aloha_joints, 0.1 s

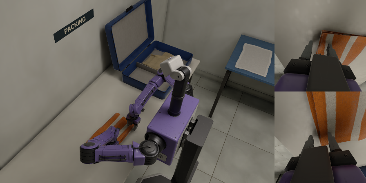R joints 72 45 71 120 -100 -83 23, 364 -128 37, 9 -1 -100, 99 -7 9, 50. L joints 91 35 52 116 49 66 -26, 388 119 36, 9 -1 -100, 99 -12 9, 50. Torso joints 833. Base. Camera -163 884 1535, 32 -64 -70, -87 -49 5
[1.590, 0.608, 0.914, 2.019, 0.855, 1.144, -0.448, 0.53, 1.264, 0.780, 1.232, 2.100, -1.737, -1.454, 0.395, 0.53, 0.833, 0.000, 0.000, 0.000]

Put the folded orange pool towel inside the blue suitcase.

[1.556, 0.593, 0.902, 1.986, 0.834, 1.116, -0.439, 0.53, 1.239, 0.764, 1.214, 2.069, -1.787, -1.420, 0.392, 0.53, 0.833, 0.000, 0.000, 0.000]
